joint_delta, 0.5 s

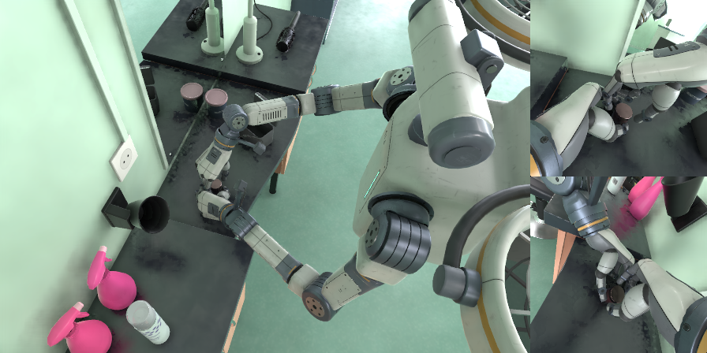R joints 40 25 -49 79 64 -61 -36, 479 -45 42, 1 -1 -100, 39 92 -1, 28, tips 15 17 124, 15 76 126, 6 44 73, -10 41 63, -22 40 57. L joints 9 10 -32 82 26 -24 52, 482 -45 20, 16 -79 -59, -98 -20 0, 28, tips 15 -25 124, 23 -68 126, 6 -69 125, -10 -43 56, -22 -42 51. Torso joints 591. Camera 228 479 973, 11 -54 -84, -96 -28 5

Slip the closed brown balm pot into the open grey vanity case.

R555464490385605432275499t501499500i500500499m500500502r500499502l501499502 L500500500500499500500485t501475492i498515496m500512495r500501500l501500500
